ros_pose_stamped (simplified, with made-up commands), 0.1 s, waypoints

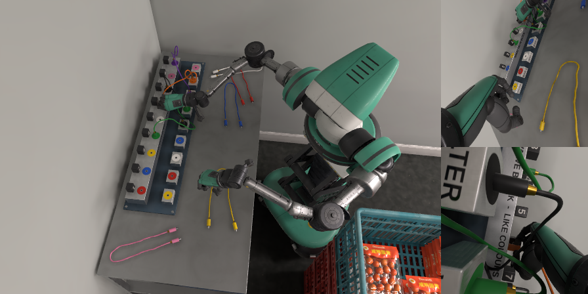R 563 -613 74, 19 -88 -44, 98 13 17, 0, tips 12 37 105, 18 60 109, 6 46 63, -10 43 56, -22 42 51. L 620 -48 177, 25 8 -96, -31 95 0, 11, tips 18 -28 106, 18 -65 108, 6 -44 74, -10 -40 66, -22 -39 60. Base. Camera 846 467 1412, -25 -45 -86, -86 51 -2
right_pose: {position: {x: 0.5633, y: -0.6129, z: 0.0743}, orientation: {x: 0.594, y: 0.607, z: -0.290, w: 0.441}}
right_gripper: {position: 0.0002}
right_thumb: {thumb_x: 0.0123, thumb_y: 0.0374, thumb_z: 0.1053}
right_index: {index_x: 0.0181, index_y: 0.0597, index_z: 0.1087}
right_middle: {middle_x: 0.0064, middle_y: 0.0456, middle_z: 0.0626}
right_ring: {ring_x: -0.0101, ring_y: 0.0430, ring_z: 0.0562}
right_little: {little_x: -0.0219, little_y: 0.0423, little_z: 0.0506}
left_pose: {position: {x: 0.6204, y: -0.0476, z: 0.1766}, orientation: {x: -0.157, y: 0.978, z: 0.019, w: 0.133}}
left_gripper: {position: 0.0114}
left_thumb: {thumb_x: 0.0175, thumb_y: -0.0282, thumb_z: 0.1062}
left_index: {index_x: 0.0177, index_y: -0.0654, index_z: 0.1075}
left_middle: {middle_x: 0.0062, middle_y: -0.0438, middle_z: 0.0742}
left_ring: {ring_x: -0.0103, ring_y: -0.0401, ring_z: 0.0661}
left_little: {little_x: -0.0216, little_y: -0.0390, little_z: 0.0597}
base: {forward: 0.0000, left: 0.0000, turn_left: 0.000}

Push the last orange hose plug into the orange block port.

right_pose: {position: {x: 0.5658, y: -0.6121, z: 0.0778}, orientation: {x: 0.574, y: 0.629, z: -0.327, w: 0.409}}
right_gripper: {position: 0.0000}
right_thumb: {thumb_x: 0.0217, thumb_y: 0.0639, thumb_z: 0.0852}
right_index: {index_x: 0.0254, index_y: 0.0298, index_z: 0.0858}
right_middle: {middle_x: 0.0064, middle_y: 0.0456, middle_z: 0.0627}
right_ring: {ring_x: -0.0102, ring_y: 0.0429, ring_z: 0.0562}
right_little: {little_x: -0.0222, little_y: 0.0423, little_z: 0.0497}
left_pose: {position: {x: 0.6215, y: -0.0490, z: 0.1764}, orientation: {x: -0.157, y: 0.978, z: 0.020, w: 0.132}}
left_gripper: {position: 0.0116}
left_thumb: {thumb_x: 0.0178, thumb_y: -0.0275, thumb_z: 0.1066}
left_index: {index_x: 0.0176, index_y: -0.0659, index_z: 0.1075}
left_middle: {middle_x: 0.0061, middle_y: -0.0443, middle_z: 0.0744}
left_ring: {ring_x: -0.0104, ring_y: -0.0402, ring_z: 0.0662}
left_little: {little_x: -0.0218, little_y: -0.0390, little_z: 0.0597}
base: {forward: 0.0000, left: 0.0000, turn_left: -0.001}
